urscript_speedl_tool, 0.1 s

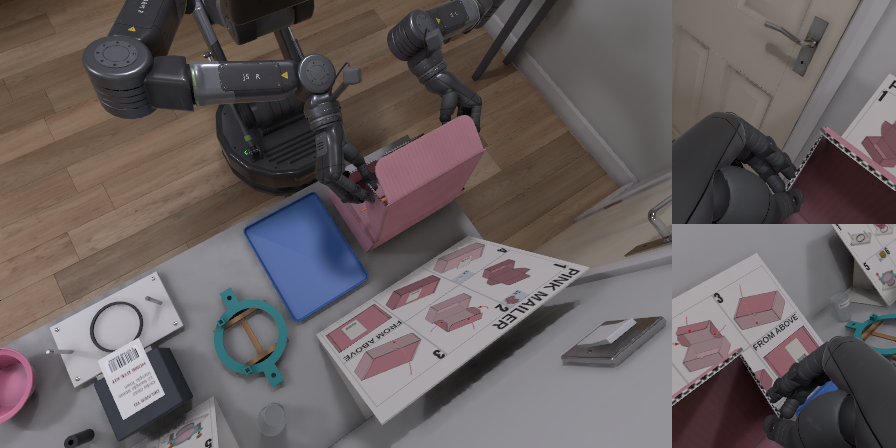R 124 663 283, 76 52 -39, -43 -5 -90, 7, tips 17 37 124, 24 62 128, 6 56 125, -10 43 56, -22 42 51. L 304 661 391, 1 52 -86, -100 5 2, 6, tips 18 -40 124, 21 -63 128, 3 -58 126, -12 -51 121, -27 -51 109. Base. Camera 851, 9 95 31, 100 -9 0

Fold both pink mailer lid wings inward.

speedl(in_tool([-0.089, -0.047, -0.014, -0.09, 0.25, -0.16]), a=5) # right
rq_move(255) # right
set_thumb([0.000, 0.000, 0.000]) # right
set_index([0.000, 0.000, 0.000]) # right
set_middle([0.000, 0.000, 0.000]) # right
set_ring([0.000, 0.000, 0.000]) # right
set_little([0.000, 0.000, 0.000]) # right
speedl(in_tool([-0.084, 0.039, -0.022, 0.08, 0.29, 0.13]), a=5) # left
rq_move(255) # left
set_thumb([0.000, 0.000, 0.000]) # left
set_index([0.000, 0.000, 0.000]) # left
set_middle([0.000, 0.000, 0.000]) # left
set_ring([0.000, 0.000, 0.000]) # left
set_little([0.000, 0.000, 0.000]) # left
set_base([0.000, 0.000, 0.00])
